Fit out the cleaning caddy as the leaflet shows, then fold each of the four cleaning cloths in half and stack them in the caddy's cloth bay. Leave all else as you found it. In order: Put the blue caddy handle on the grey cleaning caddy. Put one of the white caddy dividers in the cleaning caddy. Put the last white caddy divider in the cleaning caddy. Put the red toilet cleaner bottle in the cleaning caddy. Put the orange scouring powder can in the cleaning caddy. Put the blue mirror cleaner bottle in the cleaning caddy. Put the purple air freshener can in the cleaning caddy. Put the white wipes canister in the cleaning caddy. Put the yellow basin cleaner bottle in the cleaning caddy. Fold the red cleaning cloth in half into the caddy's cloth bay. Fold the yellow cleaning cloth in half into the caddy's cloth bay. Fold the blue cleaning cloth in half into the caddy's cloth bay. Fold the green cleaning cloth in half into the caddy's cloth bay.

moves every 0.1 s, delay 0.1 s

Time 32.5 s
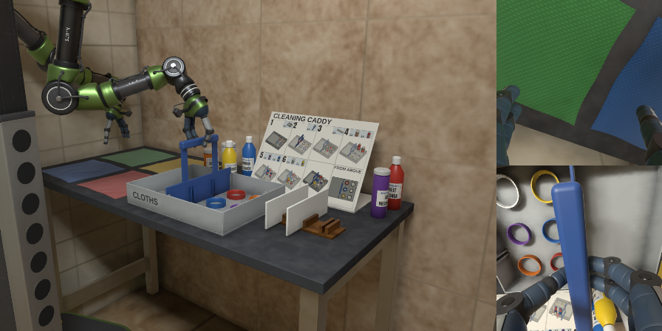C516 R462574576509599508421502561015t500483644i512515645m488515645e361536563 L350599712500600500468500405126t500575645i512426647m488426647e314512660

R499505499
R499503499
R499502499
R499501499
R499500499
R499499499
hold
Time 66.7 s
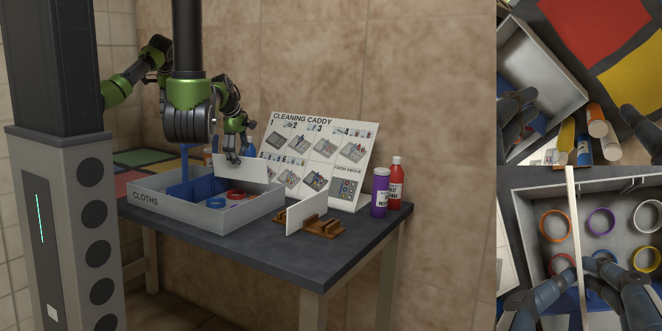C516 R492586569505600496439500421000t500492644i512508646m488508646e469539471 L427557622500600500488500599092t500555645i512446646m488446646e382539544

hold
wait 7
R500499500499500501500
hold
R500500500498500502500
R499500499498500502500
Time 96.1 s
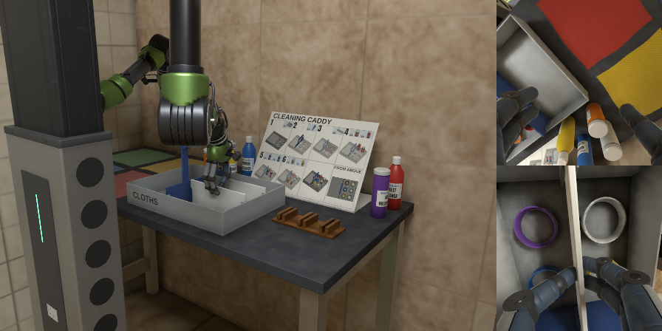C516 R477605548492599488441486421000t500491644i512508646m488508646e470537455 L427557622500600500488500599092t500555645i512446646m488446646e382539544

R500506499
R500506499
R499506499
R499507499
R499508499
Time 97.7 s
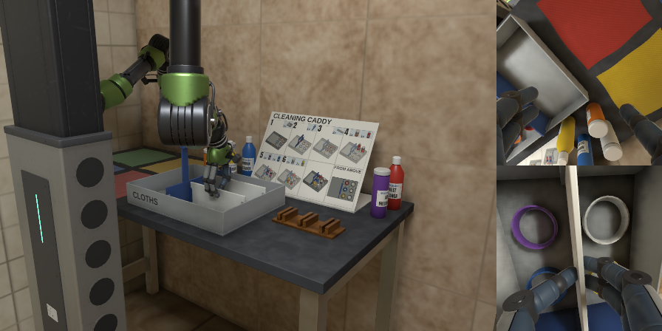C516 R477606548492599488441486421003t500490644i512510646m488510646e470537455 L427557622500600500488500599092t500555645i512446646m488446646e382539544

Rt500496500i500503500m500503500
Rt500488501i500511500m500511500
R499500499t500487501i500512500m500512500
hold
hold
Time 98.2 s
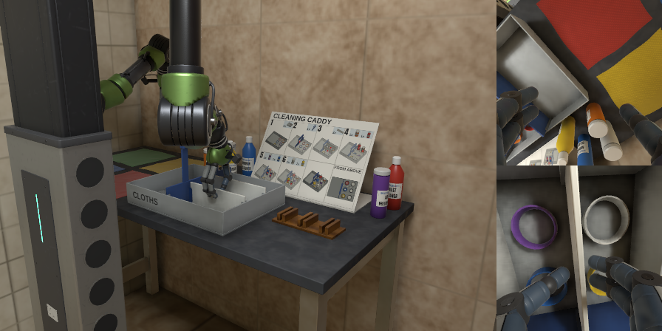C516 R477606548492599488441486421027t500477645i512522646m488521646e470537455 L427557622500600500488500599092t500555645i512446646m488446646e382539544

hold
hold
hold
R500489499t500493500i500507500m500507500 L502501501t500498500i500502500m500502500
R500478499t500490500i500510500m500510500 L505502502t500494501i500505501m500505501
R503463499500501500500 L510504505t500497500i500502500m500502500
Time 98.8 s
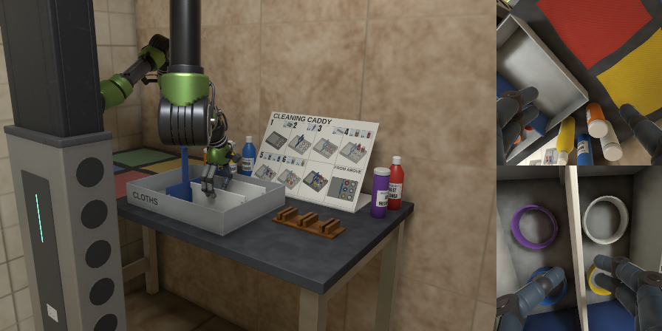C516 R477605548492599488441486421037t500472645i512526646m488526646e470537455 L428557622500600500488500599090t500554645i512447646m488447646e382539544

R509456499500502500500i500505500 L513506507t500499500
R523459500501505499500 L515507509t500502500i500499500m500499500
R538467500501508498500 L516508509t500502500
R550476500502510498500 L516508509
R556480500502512497500 L516508509
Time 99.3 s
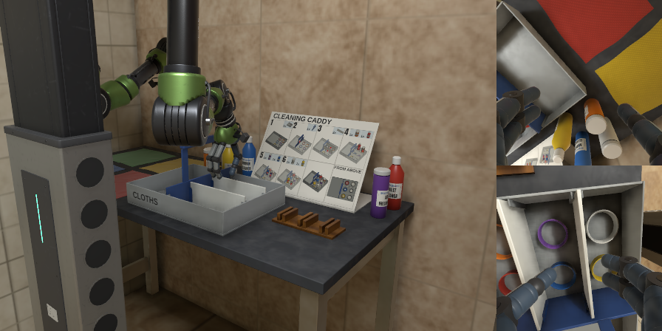C516 R485589548492599490436487424050t500466645i512533646m488533646e468537455 L433560626499600500488500599088t500553646i512448647m488448647e385539548

R559481501502512497500 L515507509
R560482501502512497500 L515507509
R560482501502512497500 L515507509
R560483501502513497500 L516508509
R560483501501513496500 L516508509
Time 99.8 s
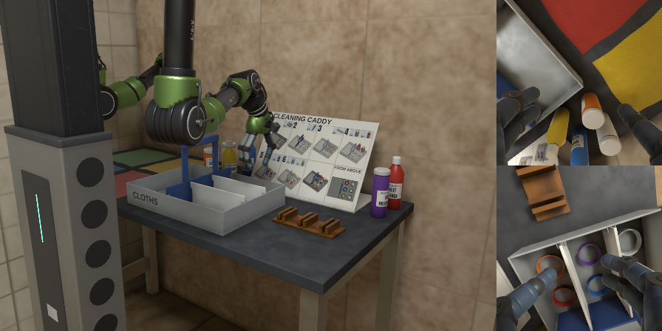C516 R510582549493600494424491436050t500466645i512533646m488533646e464538463 L440563630499600500488500599088t500553646i512448647m488448647e389539552

R560483501501513496500 L516508509
R560482501502512496500 L515507509
R560482500502512497500 L516507509
R560482500502512497500 L515507509
R560482501502512497500 L516508509
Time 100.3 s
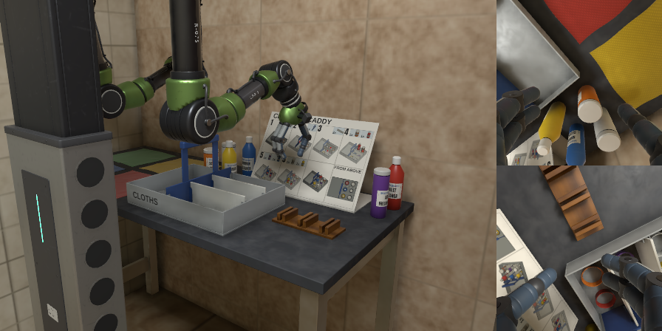C516 R537574550497600498412496452050t500466645i512533646m488533646e471539478 L448567635499600500488500599088t500553646i512448647m488448647e394538557

R560484502502512497500 L515508509
R560486503501511497500 L516508509
R560491506501511498500 L515508508
R560494508500510498500 L514509508
R560497510500509499500 L513510507500501499500
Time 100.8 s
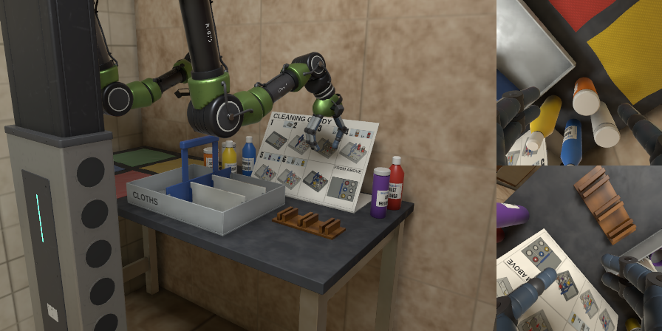C516 R563569552499600500405499467050t500466645i512533646m488533646e485537491 L454571638499600500488500599088t500553646i512448647m488448647e398537561

R561498511500508499500 L512511507
R561498511500508499500 L511513506
R561498511500508499500 L510514506
R560498511500509499500 L509516505
R560498511500509499500 L508517504
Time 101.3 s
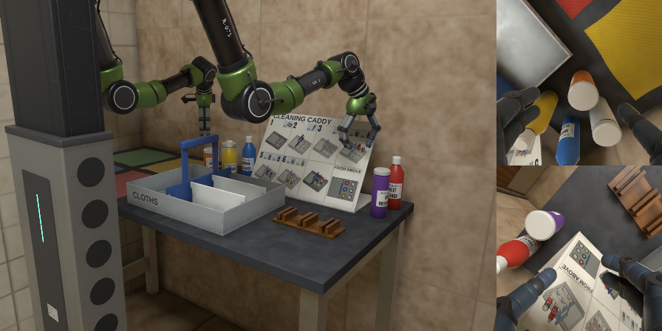C516 R589569557499600500402499479050t500466645i512533646m488533646e504529503 L459576641500600500489500599088t500553646i512448647m488448647e401536564

R559499511501508499500 L507517504
R558501512500507499500 L507517504
R550506513500505499500 L506515503
R540510514 L505513502
R528512512501502499500 L504510502
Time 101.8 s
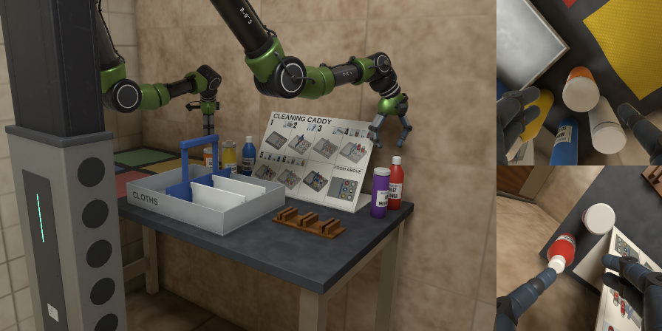C516 R612571563499600500401499488050t500465645i512533646m488533646e523515513 L463583643500600500489500599088t500553646i512448647m488448647e403535565

R519511510 L502508501
R510507507
hold
hold
hold
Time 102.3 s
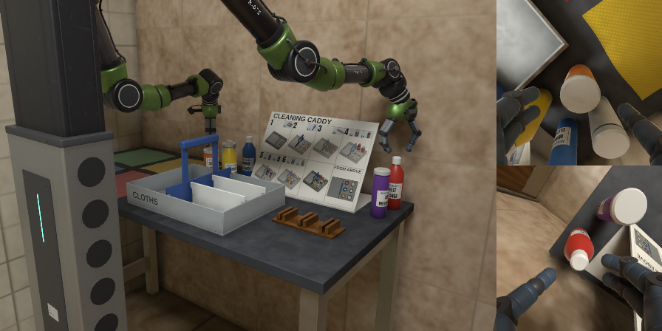C516 R617574566500600501401500489050t500466645i512533646m488533646e528509516 L463586644500600500489500599088t500553646i512448647m488448647e403535565

L499499500
hold
hold
hold
L499499500
R498498499
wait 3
R498501500t500502500i500498500m500499500 L499503500t500496500i500504500m500504500
R498504500t500510498i500492499m500492499 L499507501
R498509500499499499500t500503500i500498500m500498500 L499513501t500499500i500500499m500500499
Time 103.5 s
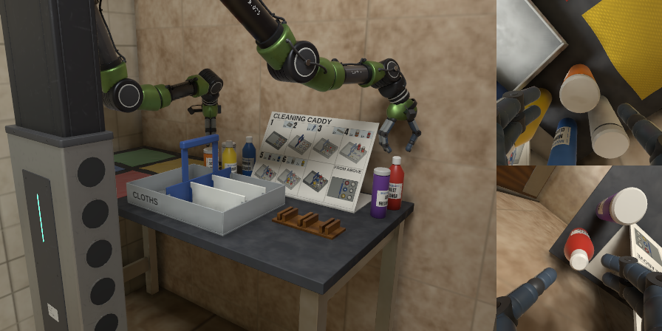C516 R617575566500600501401500489049t500466645i512532647m488533646e528509516 L464586644500600500489500599085t500552646i512449647m488449647e404535566

R497513500t500511498i500491499m500491499 L498517502500499500500t500493500i500505500m500505500
R497515500t500498501i500501501m500501501 L498520501t500498500i500502500m500502500
R498515500 L498520501t500494500i500506501m500506501
R499513500 L499519500t500502500i500499500m500499500
R499511500i500502500 L499516500t500502500i500499500m500499500
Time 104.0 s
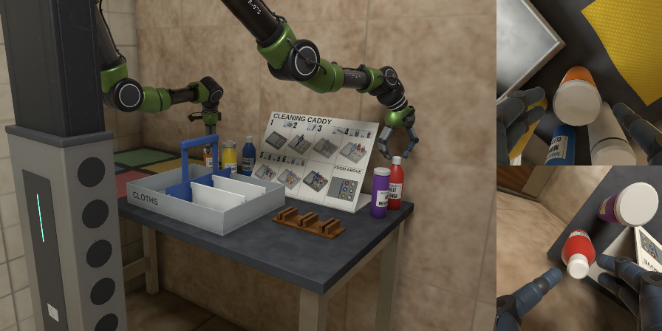C516 R617581566500600500401500488042t500470645i512529647m488529647e529507517 L463594645500600500488500599074t500546646i512454647m488454647e404535566

R498508499 L499513499
R498506499 L499509499
R498503499
hold
hold
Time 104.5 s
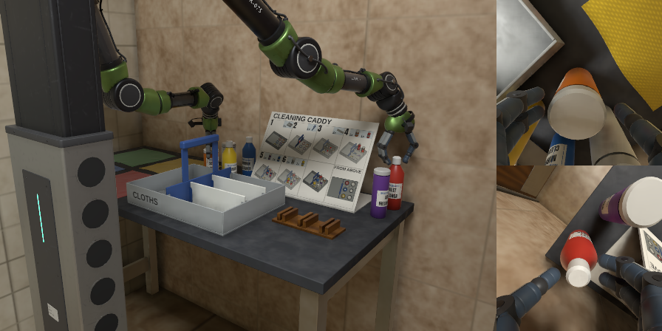C516 R617584566500600500401500488043t500470645i512530647m488530647e529506517 L464598644500600500488500599079t500549646i512453647m488453647e404535566

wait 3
Rt500505500i500495500m500495500 Lt500496500i500505500m500505500
hold
Ri500495500m500495500 Lt500496500i500505500m500505500
Rt500505500i500495500m500495500 Lt500495500i500505500m500505500
Rt500505500i500495500m500495500 Li500505500m500505500
Ri500495500m500495500 Lt500495500i500505500m500505500
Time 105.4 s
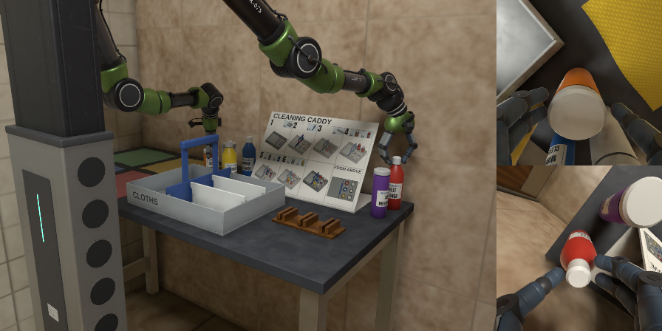C516 R617584566500600500401500488032t500475645i512524647m488524647e529506517 L464598644500600500488500599069t500544646i512458647m488458647e404535566

Rt500505500i500495500m500495500 Lt500495500i500505500m500505500
Rt500505500i500495500m500495500 Lt500495500i500505500m500505500
Rt500499500i500495500m500495500 Lt500495500i500505500m500505500
Rt500498500i500495500m500495500 Lt500495500i500505500m500505500
Ri500499500m500494500 Lt500495500i500500499m500501500
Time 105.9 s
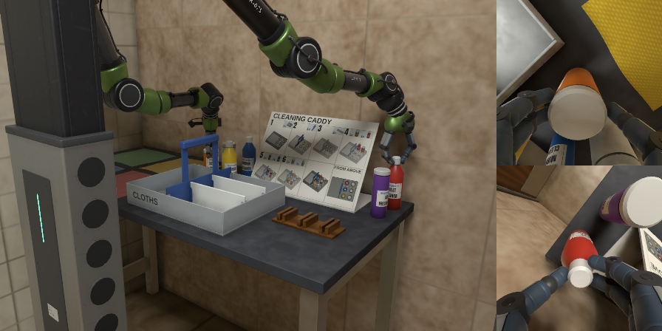C516 R617584566500600500401500488020t500479646i512517647m488516647e529506517 L464598644500600500488500599054t500537646i512465647m488465647e404535566

Ri500501500m500494500 Lt500499500i500501500m500501500
Ri500499500m500499500 Lt500490498i500508499m500508499
Rt500509497i500492497m500494497 Lt500482495i500516497m500516497
Rt500515495i500488496m500491496 Lt500476492i500521495m500521495
Rt500512496i500490496 Lt500477493
Rt500513495i500489496m500490496 Lt500477493i500521495m500521495
Rt500515494i500487495m500488495
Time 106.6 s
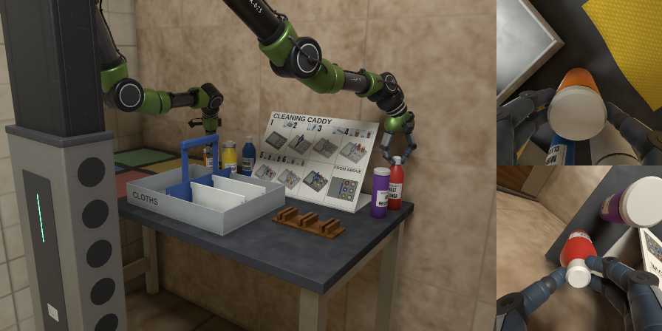C516 R617584566500600500401500488016t500481645i512515646m488513646e529506517 L464598645500600500488500599049t500533645i512466646m488466647e404535566

hold
L499499500501500500500
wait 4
R498497499
hold
hold
hold
R498494499 L498493500
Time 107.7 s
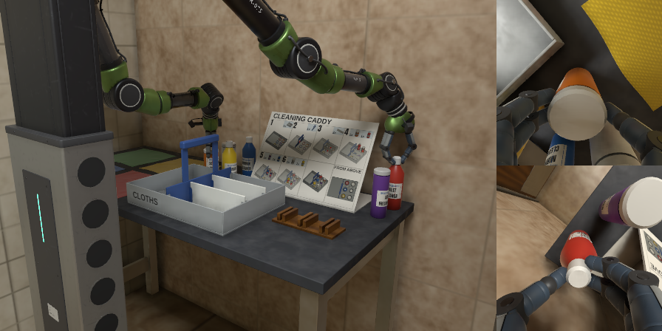C516 R617584566500600500401500488016t500481645i512515646m488513646e529507517 L464598645500600500488500599049t500533645i512466646m488466647e404535566

R498491499 L498487499
R498487500t500516494i500486494m500487494 L498477499
R497483499t500514495i500486495m500488495 L498469499
R498479499t500515494m500487494 L498459499
R498474499t500518493i500484494m500485494 L499453499
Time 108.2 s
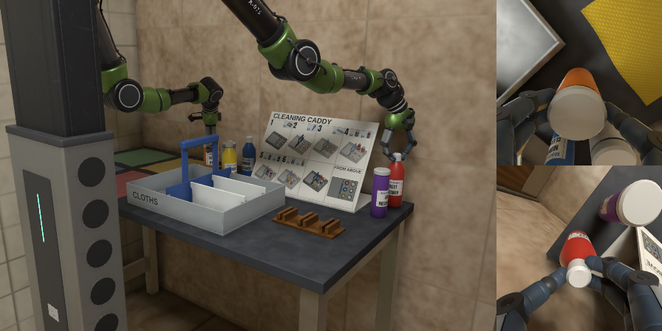C516 R617581566500600500401500488016t500481644i512515646m488512646e528508517 L463591645500600500488500599049t500533645i512466646m488466647e404535566

R499472499t500520492i500482493m500484493 L500449497500501500500
R498472499t500521491i500481492m500483492 L501449493500503500500
R498473499 L503450488500505500500
R498473499 L504451484500506500500
R498473499 L506452480499508500500
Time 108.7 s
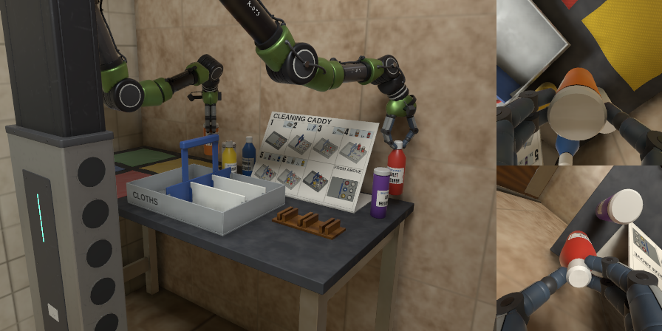C516 R617570566501600500401500488015t500481644i512514647m488512646e527510515 L465569641500600501492499600049t500533645i512466646m488466647e404535566

R498473499 L507454478499509500500
R498473499 L508457475499510500500
R498473499 L510461473500510500500
R497473499 L514468469500511500500
R497473498 L518477466500512500500
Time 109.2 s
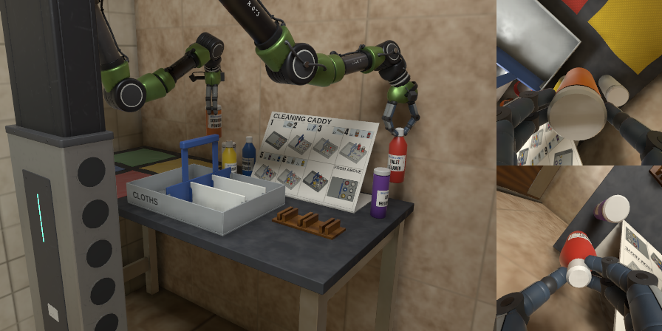C516 R617560566500600500401500488015t500481644i512514647m488512646e527510515 L469552631500600501506499600049t500533645i512466646m488466647e407534564

R497473498 L522486462500513500500
R497473497 L524493459499514500500
R496474497 L526497458499515500500
R495474497 L527499457499515500500
R492477496 L527500457500515500500
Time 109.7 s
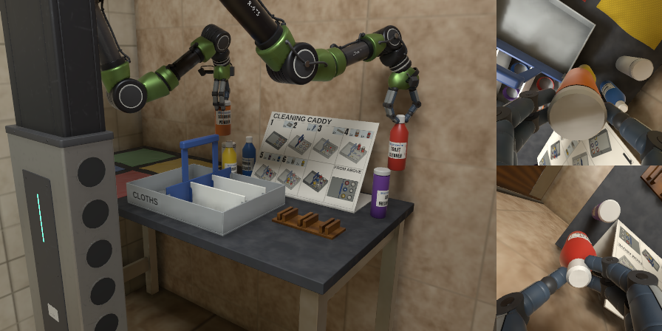C516 R616550565501600500401501488015t500481644i512514647m488512646e527510515 L480549615500600500526500597049t500533645i512466646m488466647e409535560

R490480495 L527501457500514499500
R487483494 L526504458500513499500
R485486493501499501500 L525507458499512499500
R483489492 L525510458499511500500
R481493491500498500500 L525512458499510500500
